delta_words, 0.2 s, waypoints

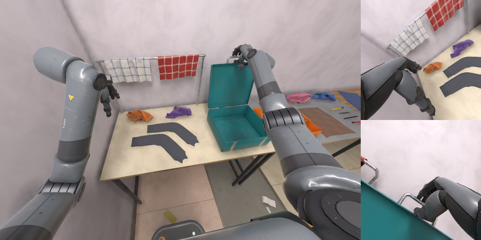R 343 255 804, -14 63 77, -10 -78 62, 23, tips 17 28 123, 25 67 125, 6 67 125, -14 67 121. L -285 307 400, 0 100 0, 17 0 -98, 96, tips 17 13 122, 29 -106 123, 6 -107 125, -18 -107 121. Base. Head -10 45. Camera 684, 0 71 71, 100 0 0

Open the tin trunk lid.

R down 1 tipaway 0 open 13t500489501i500504500m500503500r500504500 L right 1 B500500500
